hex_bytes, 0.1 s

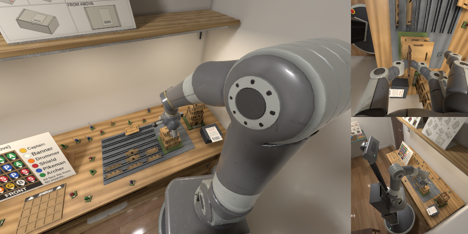R -26 625 414, -4 99 9, -41 -10 91, 0, tips 0 -13 175, 30 95 176, 0 10 177, -30 94 176. Base. Camera 1645, 0 77 64, 100 0 0

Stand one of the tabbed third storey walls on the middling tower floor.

8027FE81A800800800FFF800800800800800800800800800800800800800800800
